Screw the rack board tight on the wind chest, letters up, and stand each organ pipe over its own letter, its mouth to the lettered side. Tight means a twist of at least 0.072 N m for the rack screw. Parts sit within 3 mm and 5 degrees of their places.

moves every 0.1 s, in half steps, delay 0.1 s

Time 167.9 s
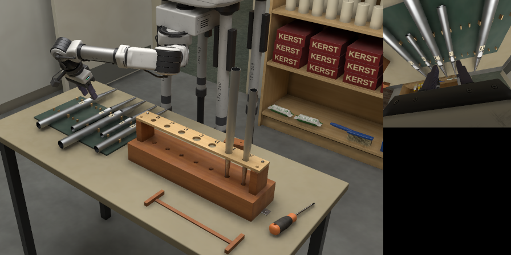C531 R404706645529589535421502561042e472654607

R405538573511500494500
R428546565
R454552553
R482546534501498503500
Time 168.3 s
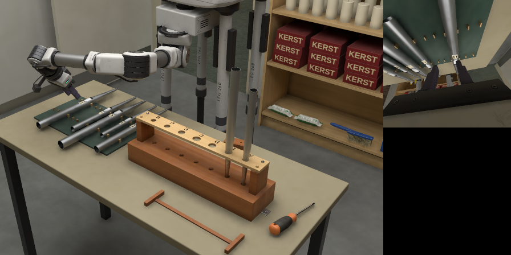C531 R387715660534585541421502562042e452660611

R499534519
R503520508
R501506503500500500500
hold
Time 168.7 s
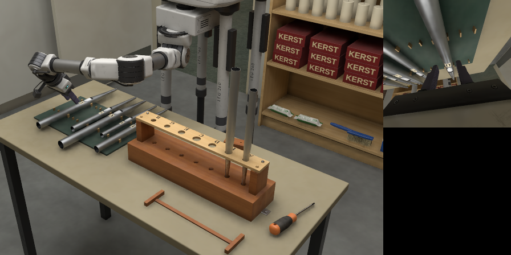C531 R386722664533585542421501561042e451662611

hold
R506514502
R508528508
R509540510500502500500
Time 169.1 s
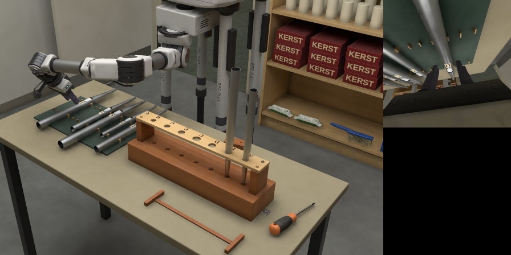C531 R387723664533585542421501561042e452664610

R509542510
R506536507
R502524501
R500512500
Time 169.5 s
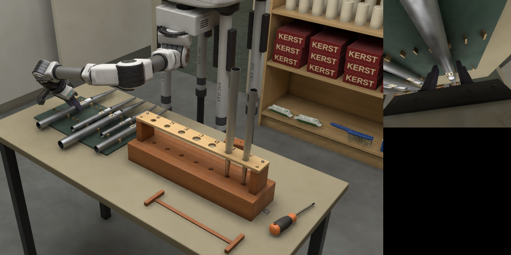C531 R388731666533585541421501562042e451667610

R500504500
hold
R500500500500500500480
hold
hold
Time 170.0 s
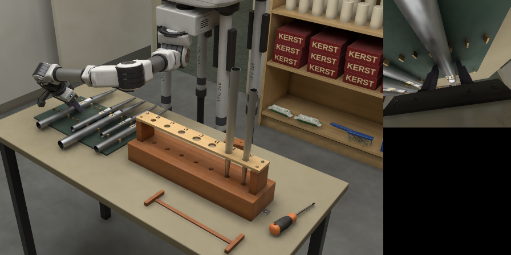C531 R388732666533585541421501562042e451667610

hold
hold
hold
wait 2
R502480501
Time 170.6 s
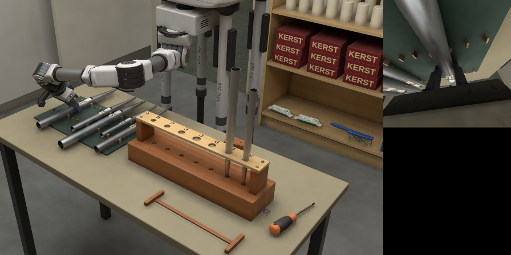C531 R388732666533585541421501562029e451667610

R503456499
R515424491
R532404481499500502500
R559404462494500504500
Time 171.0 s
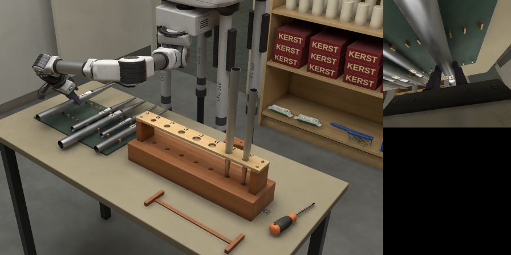C531 R391718664533585541421500562029e456660609

R581416445491500507500
R593428437485500509500
R597436432481500514500
R598438430475500518500
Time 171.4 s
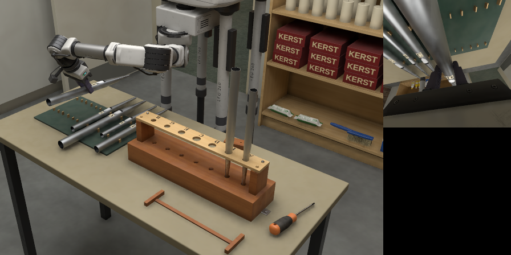C531 R410702651526591532421500561029e481648608

R597438427469500522500e648462524
R597438427466500525500
R595438427464500524500
R595436427464500524500
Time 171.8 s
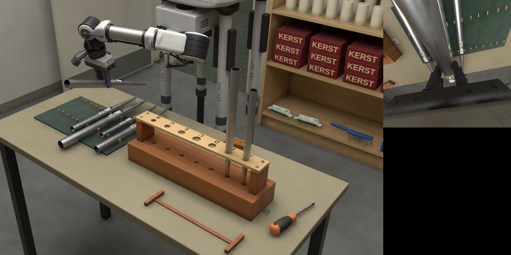C531 R430689636508599510421501561029e513641615

R596434425465500527500
R596434425465500527500
R596432425465498527500
R596432425465498527500e616546580
